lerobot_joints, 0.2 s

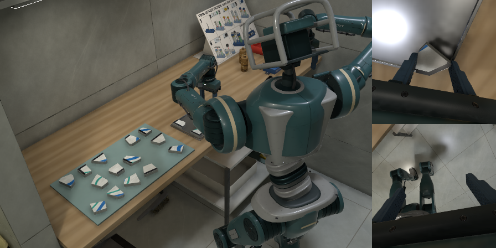R joints 147 66 -115 129 -55 98 -119, 293 -253 265, 0 0 -100, 0 -100 0, 110. L joints 83 4 -90 50 -95 85 167, 577 29 28, -1 1 -100, 87 50 0, 57. Torso joints 368. Base. Camera -832 646 1033, 76 -27 -59, -37 -93 -6
{"right_j1.pos": 146.7, "right_j2.pos": 65.7, "right_j3.pos": -114.5, "right_j4.pos": 129.4, "right_j5.pos": -55.5, "right_j6.pos": 98.1, "right_j7.pos": -118.7, "right_grip.pos": 100, "left_j1.pos": 82.9, "left_j2.pos": 3.9, "left_j3.pos": -90.2, "left_j4.pos": 50.1, "left_j5.pos": -95.0, "left_j6.pos": 85.5, "left_j7.pos": 166.5, "left_grip.pos": 52, "t1.pos": 368.5, "forward.pos": 0.0, "left.pos": 0.0, "turn_left.pos": 0.0}

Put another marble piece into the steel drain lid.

{"right_j1.pos": 146.7, "right_j2.pos": 65.7, "right_j3.pos": -114.5, "right_j4.pos": 129.4, "right_j5.pos": -55.4, "right_j6.pos": 98.1, "right_j7.pos": -118.7, "right_grip.pos": 100, "left_j1.pos": 82.6, "left_j2.pos": 3.3, "left_j3.pos": -90.3, "left_j4.pos": 49.1, "left_j5.pos": -95.1, "left_j6.pos": 85.2, "left_j7.pos": 166.1, "left_grip.pos": 46, "t1.pos": 368.5, "forward.pos": -0.1, "left.pos": 0.0, "turn_left.pos": 0.0}
